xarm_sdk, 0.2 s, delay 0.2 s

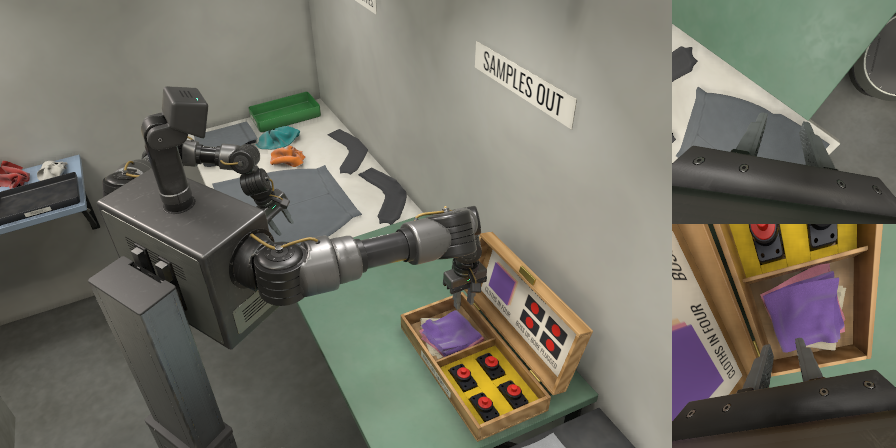R 586 -399 121, 0 0 -100, -87 50 0, 32. L 543 242 162, 27 -14 -95, -94 18 -30, 46. Base. Camera -519 -956 1376, 58 53 -61, 61 -78 -9
right.set_servo_cartesian([586.2, -398.8, 121.3, 179.9, -0.1, -120.1])
right.set_gripper_position(249)
left.set_servo_cartesian([542.6, 241.6, 161.6, -162.7, -4.9, -102.2])
left.set_gripper_position(359)
base.move(0.0, 0.0, 0.0)

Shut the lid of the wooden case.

right.set_servo_cartesian([584.3, -393.6, 136.8, 181.4, 0.0, -120.1])
left.set_servo_cartesian([542.8, 241.9, 161.4, -162.7, -4.9, -102.2])
base.move(-0.1, 0.0, 0.0)
